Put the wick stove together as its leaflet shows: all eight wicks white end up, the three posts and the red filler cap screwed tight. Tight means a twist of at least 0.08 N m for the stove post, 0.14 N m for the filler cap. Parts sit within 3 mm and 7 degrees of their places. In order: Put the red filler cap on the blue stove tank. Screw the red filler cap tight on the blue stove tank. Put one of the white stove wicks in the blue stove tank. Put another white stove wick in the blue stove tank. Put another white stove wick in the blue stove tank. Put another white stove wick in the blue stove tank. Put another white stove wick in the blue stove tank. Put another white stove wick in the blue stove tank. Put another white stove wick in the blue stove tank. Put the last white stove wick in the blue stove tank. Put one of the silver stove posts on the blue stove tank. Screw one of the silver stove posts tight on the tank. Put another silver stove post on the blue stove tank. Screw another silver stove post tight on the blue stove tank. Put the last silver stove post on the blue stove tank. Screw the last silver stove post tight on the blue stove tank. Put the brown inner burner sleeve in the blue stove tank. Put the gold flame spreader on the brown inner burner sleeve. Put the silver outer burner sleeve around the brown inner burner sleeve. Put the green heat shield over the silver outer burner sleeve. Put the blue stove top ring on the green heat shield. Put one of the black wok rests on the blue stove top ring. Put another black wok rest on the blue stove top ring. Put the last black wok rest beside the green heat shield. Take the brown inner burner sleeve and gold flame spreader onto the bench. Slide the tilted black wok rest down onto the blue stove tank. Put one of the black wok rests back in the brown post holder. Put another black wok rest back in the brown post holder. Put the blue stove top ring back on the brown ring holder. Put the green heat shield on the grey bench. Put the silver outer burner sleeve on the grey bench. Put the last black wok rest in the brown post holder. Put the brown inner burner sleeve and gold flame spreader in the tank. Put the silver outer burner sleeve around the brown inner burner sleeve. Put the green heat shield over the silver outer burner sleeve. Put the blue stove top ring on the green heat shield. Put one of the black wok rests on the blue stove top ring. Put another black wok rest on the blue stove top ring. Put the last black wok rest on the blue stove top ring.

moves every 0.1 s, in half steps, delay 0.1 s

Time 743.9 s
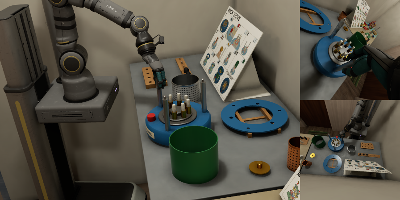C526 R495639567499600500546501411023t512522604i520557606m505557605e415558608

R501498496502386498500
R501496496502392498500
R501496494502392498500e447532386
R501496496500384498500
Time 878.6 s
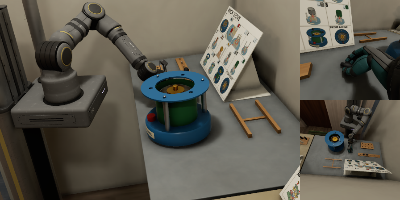C526 R525672606537577553581500442018t513524604i520554605m506555605e435587627

R500496498t501514496
R500484498
R502468498498500500500
R502462498495496503500
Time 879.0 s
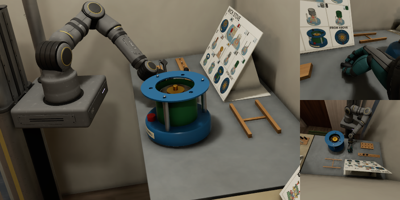C526 R525670606537577553581500442017t513523604i520553605m505555605e435587627

R504464497489490508500e501458484
R505472495484486511500t501512497i499494498
R505478495478482515500t501510498m501494498
R505482495475480515500t501512497
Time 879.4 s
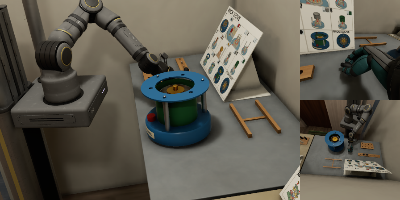C526 R525665605530582549585500447018t513523604i520553605m505554605e435580625

R507484496471476516500t501514496i499494498m500493497
R508486498469474517500t501516495i499493498
R507486496466474515500e514464467
R505488497466474513500e512466467
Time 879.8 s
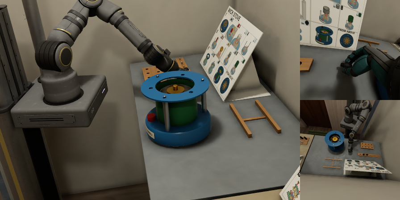C526 R526663605516592536591500459017t513523604i520552605m505554605e437572619

R506488499464474513500m500492497e510470469
R506488501464474512500
R506488501463474510500
R504490501463472508500
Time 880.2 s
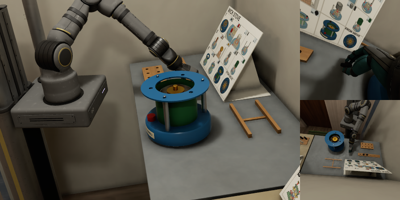C526 R527661604504598517597500474017t513523604i520553605m505555605e439567614

R502494502463472508500
R503496504462472506500
R501496504462474504500
R501494504462474502500
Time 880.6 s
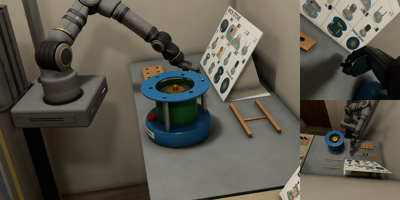C526 R527660604499600494600500491017t513523604i520553605m505555605e437570618

R499496504462474502500
R499496506461474500500
R499498504461474498500
R499498504462472495500
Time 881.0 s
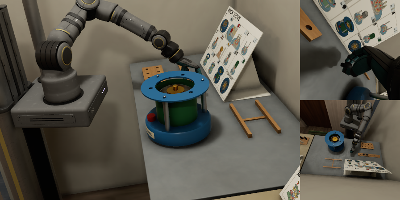C526 R527659605502596471600500507017t513523604i520553605m505555605e433577624

R497500505462472493500
R495502505464474493500t502515496
R495504505463474491500
R495506503465476491500
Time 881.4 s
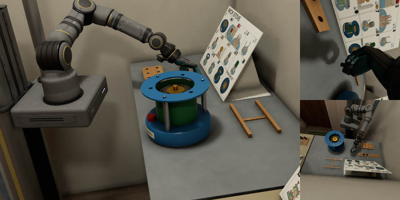C526 R527659605511586451597500523017t513523604i520553605m505554605e427583629

R494506501467476488500
R494506501471478490500
R494506501474480491500
R494508501478484492500
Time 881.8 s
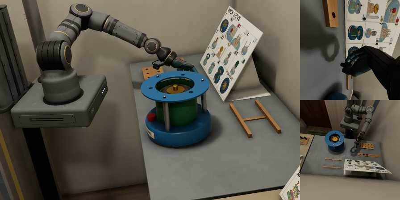C526 R526660605525574438593500537017t513523605i520553605m505554605e422588632

R496508501482486491500
R496510499488490492500
R498512498491494496500
R498510498
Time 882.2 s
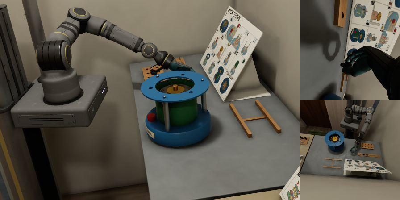C526 R526661605534566433590500544017t513523605i520553605m505554605e419592634

R500506500498498498500
R502502498
hold
hold
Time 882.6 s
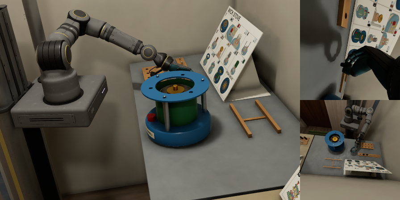C526 R526663606535564432589500545017t513523605i520553605m505554605e418594635

R500500498
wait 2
R500506498
R500516498
R500524498502500500500
R500528498504500499500t501510497i498495498m500494498
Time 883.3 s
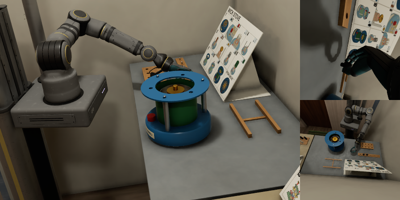C526 R525664606535564432589500546017t513523605i520553605m505554605e418595635

R500526498
R500524498
R500518498502500500500m500495498
R502514498
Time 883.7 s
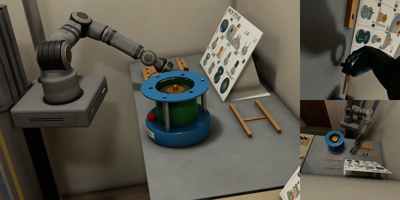C526 R525669605535565433589499545018t513523604i519553605m505554605e420597635

hold
hold
hold
R500500498
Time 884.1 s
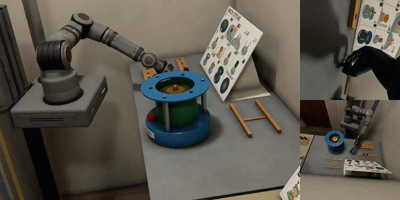C526 R525671605535566433589498545018t513523604i519553605m506554605e420598634

R500502498
hold
hold
Rt500512497i500495499
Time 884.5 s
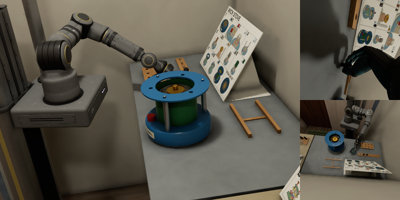C526 R525671605535566433589498545018t513523604i519553605m506554605e420598635

Rt501513497i500494499m500494498
Rt501515496i500493498m499493497
Rt501511497i499495498m500494497
Rt500504499i499498499m500498499
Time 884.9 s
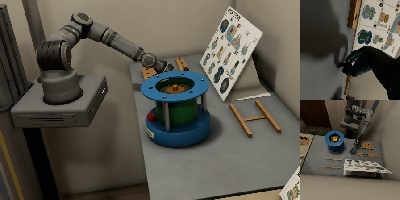C526 R525671605535566433589498545017t512523604i520552605m505554605e420598635

R502498498t500499500i500501500m500501500
Rt500499500i500502500m500501500
Rt500498500i500502500m500502500
Rt500498500i500503500m500503500
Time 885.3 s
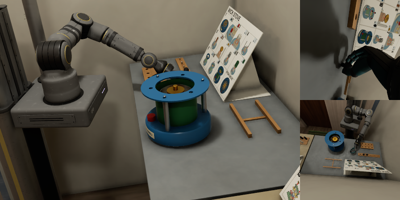C526 R525671605535566433589498545021t512521604i520554605m506556605e420598635

Rt500494500i500507500m500506500
Rt500494500i500508500m500507500
hold
Rt501498500
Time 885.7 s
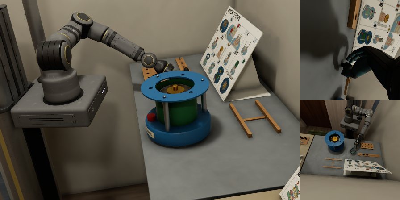C526 R525671605535566433589498545033t512516604i520561605m506562605e420598634

hold
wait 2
R497490505
R493480514
R488464523
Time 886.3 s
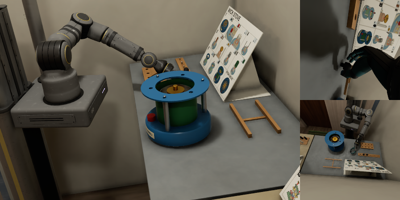C526 R525670606535566433589498545036t513515604i520563605m506564605e420598635

R485450526
R488432519
R492420512
R497416505
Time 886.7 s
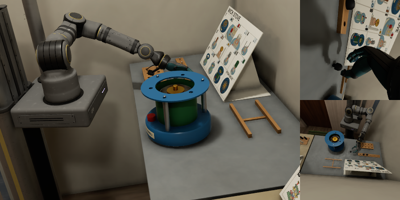C526 R523660610535566433589498546036t513515604i520563605m506564605e413597636

R498422502
R500436500e487468495
R500452500
R502472498
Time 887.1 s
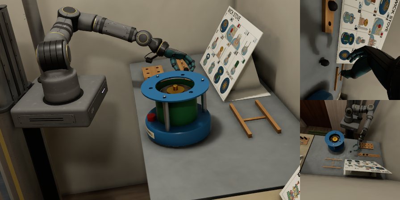C526 R522647611535566434589498546036t513515604i520563605m506564605e410591635

hold
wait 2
R500500498
hold
R500492498
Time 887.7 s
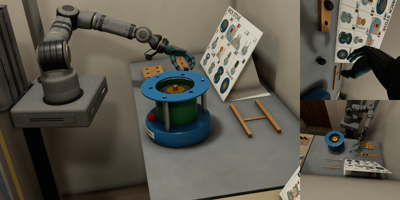C526 R522645611535566433589498545036t513515604i520563605m506564605e409589634

R502478498
R502464498t500501500m500499500
R502456498
R500462498
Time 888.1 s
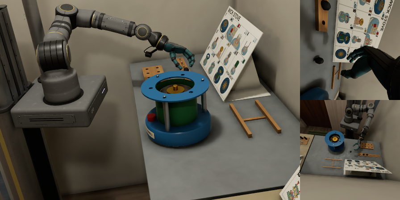C526 R522641611535566433589498545035t513515604i520563605m506563605e409587634

hold
hold
R502498500
hold
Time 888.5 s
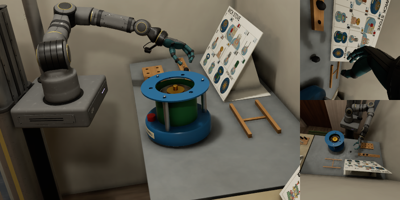C526 R522637611535566433589498545034t513516604i520563605m506563605e408586634

hold
R501502496
R505510493504500501500
R512524487511502504500
R521538481520504506500
